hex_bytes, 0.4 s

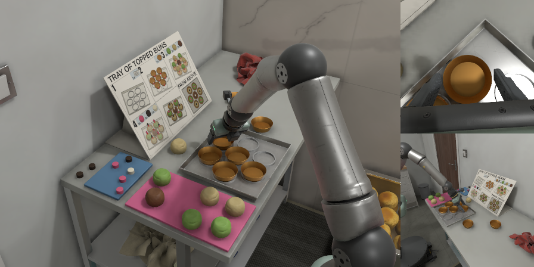R 77 828 1107, -18 85 50, 94 0 34, 84. Base. Camera 863, 0 59 81, 100 0 0

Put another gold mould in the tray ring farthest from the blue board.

95697069F89D6E06E23D0800800800
